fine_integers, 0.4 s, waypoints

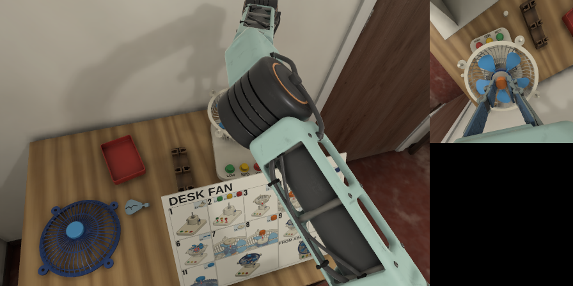R 683 6 178, 0 0 -100, 21 98 0, 28. Base. Camera 124 242 807, 56 -16 -81, -21 -98 4
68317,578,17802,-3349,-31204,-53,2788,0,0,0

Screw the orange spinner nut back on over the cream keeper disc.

68418,541,17615,-3487,-31190,-52,4409,-1,6,0
